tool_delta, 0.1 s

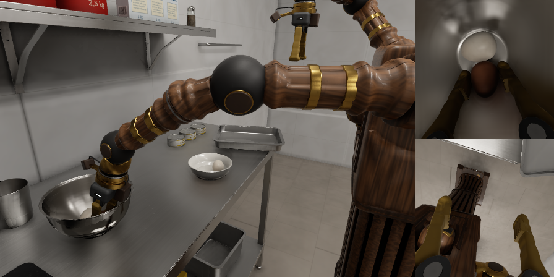R 285 27 842, 0 100 0, 48 0 88, 100. L -257 402 529, -32 94 10, 27 -1 96, 42. Camera 437, 0 34 94, 100 -1 0

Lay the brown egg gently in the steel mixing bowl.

R500500500500500500500 L500500500500499499510
